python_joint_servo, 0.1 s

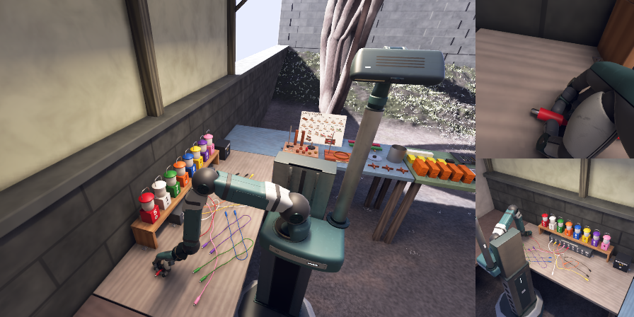R joints 71 66 107 -39 44, 278 -523 755, 48 -12 -87, -25 -97 0, 1, tips 18 34 105, 19 56 106, 6 43 71. Torso joints 688. Base. Camera 727 42 1752, -80 -32 -51, -39 92 2
arm.servo_j([1.236, 1.153, 1.862, -0.679, 0.762])
arm.gripper.move(0.001)
arm.move_thumb(0.018, 0.034, 0.105)
arm.move_index(0.019, 0.056, 0.106)
arm.move_middle(0.006, 0.043, 0.071)
torso.move(0.688)
base.move(0.000, 0.000, 0.000)

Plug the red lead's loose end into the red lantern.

arm.servo_j([1.236, 1.149, 1.867, -0.680, 0.762])
arm.gripper.move(0.000)
arm.move_thumb(0.018, 0.044, 0.101)
arm.move_index(0.020, 0.048, 0.102)
arm.move_middle(0.006, 0.043, 0.068)
